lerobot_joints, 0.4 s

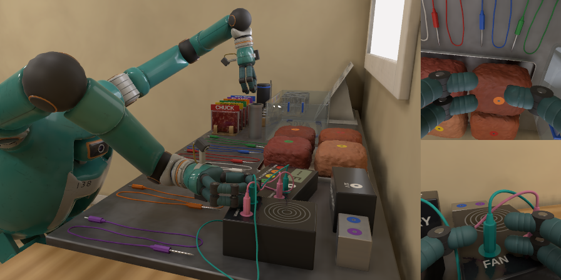R joints 136 55 -127 117 9 -95 -139, 667 -203 92, 96 -27 0, -27 -96 5, 23, tips 0 -21 130, 12 20 130, -12 20 130. L joints 149 91 -94 94 110 -96 -53, 528 334 199, 20 -5 -98, -3 100 -5, 22, tips 0 20 130, 12 -19 131, -12 -19 131. Torso joints 351. Base. Camera 803 -780 346, -34 90 -26, 94 35 -1
{"right_j1.pos": 135.8, "right_j2.pos": 54.6, "right_j3.pos": -126.5, "right_j4.pos": 116.9, "right_j5.pos": 8.9, "right_j6.pos": -95.5, "right_j7.pos": -138.9, "right_grip.pos": 18, "right_thumb_x.pos": 0.0, "right_thumb_y.pos": -20.8, "right_thumb_z.pos": 129.5, "right_index_x.pos": 11.5, "right_index_y.pos": 19.5, "right_index_z.pos": 130.5, "right_middle_x.pos": -11.5, "right_middle_y.pos": 19.6, "right_middle_z.pos": 130.4, "left_j1.pos": 148.9, "left_j2.pos": 90.7, "left_j3.pos": -93.5, "left_j4.pos": 94.3, "left_j5.pos": 110.0, "left_j6.pos": -95.8, "left_j7.pos": -52.6, "left_grip.pos": 18, "left_thumb_x.pos": 0.0, "left_thumb_y.pos": 20.4, "left_thumb_z.pos": 129.5, "left_index_x.pos": 11.5, "left_index_y.pos": -19.0, "left_index_z.pos": 130.6, "left_middle_x.pos": -11.5, "left_middle_y.pos": -18.9, "left_middle_z.pos": 130.8, "t1.pos": 350.8, "forward.pos": 0.0, "left.pos": 0.0, "turn_left.pos": 0.0}

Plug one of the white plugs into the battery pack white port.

{"right_j1.pos": 140.5, "right_j2.pos": 56.7, "right_j3.pos": -124.2, "right_j4.pos": 127.4, "right_j5.pos": 12.6, "right_j6.pos": -102.3, "right_j7.pos": -140.6, "right_grip.pos": 18, "right_thumb_x.pos": 0.0, "right_thumb_y.pos": -21.1, "right_thumb_z.pos": 129.7, "right_index_x.pos": 11.5, "right_index_y.pos": 19.6, "right_index_z.pos": 130.5, "right_middle_x.pos": -11.5, "right_middle_y.pos": 19.6, "right_middle_z.pos": 130.5, "left_j1.pos": 148.8, "left_j2.pos": 90.7, "left_j3.pos": -93.5, "left_j4.pos": 94.2, "left_j5.pos": 110.0, "left_j6.pos": -95.7, "left_j7.pos": -52.7, "left_grip.pos": 17, "left_thumb_x.pos": 0.0, "left_thumb_y.pos": 20.6, "left_thumb_z.pos": 129.6, "left_index_x.pos": 11.5, "left_index_y.pos": -18.9, "left_index_z.pos": 130.7, "left_middle_x.pos": -11.5, "left_middle_y.pos": -18.8, "left_middle_z.pos": 130.9, "t1.pos": 350.9, "forward.pos": -0.2, "left.pos": 0.1, "turn_left.pos": 0.0}
